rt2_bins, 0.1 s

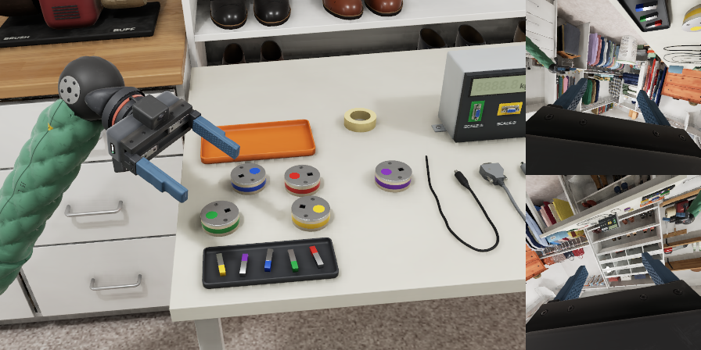R 761 -38 177, 11 99 -10, -99 12 7, 97. L 423 588 174, 80 -52 -29, 56 82 8, 89. Camera 552 13 585, -8 80 -59, 100 6 -5

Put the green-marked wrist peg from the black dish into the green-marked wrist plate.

0 121 142 127 124 114 131 44 132 129 123 139 136 122 67
